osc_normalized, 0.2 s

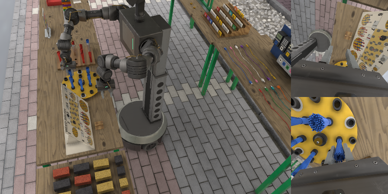R 564 -180 929, 1 0 -100, 91 -42 1, 26. L 421 320 1124, 0 0 -100, 98 -19 0, 42. Base. Camera 704 1362 2343, -31 -58 -75, -90 43 4

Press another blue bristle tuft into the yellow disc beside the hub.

[-0.004, 0.003, 0.000, 0.005, 0.007, 0.000, 0.24, 0.000, 0.000, 0.000, 0.000, 0.000, 0.000, 0.24, 0.000, 0.000, 0.000]
